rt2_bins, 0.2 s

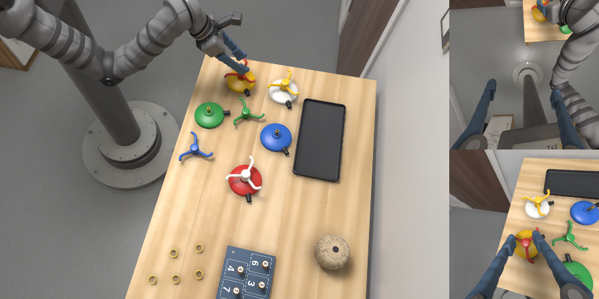R 596 -151 92, 56 10 -82, 18 -98 0, 38. L 340 -4 327, 0 0 -100, -37 -93 0, 124. Camera 618 -812 874, -6 43 -90, 100 7 -3

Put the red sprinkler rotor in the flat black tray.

0 128 127 112 128 128 128 176 128 128 128 128 128 128 0
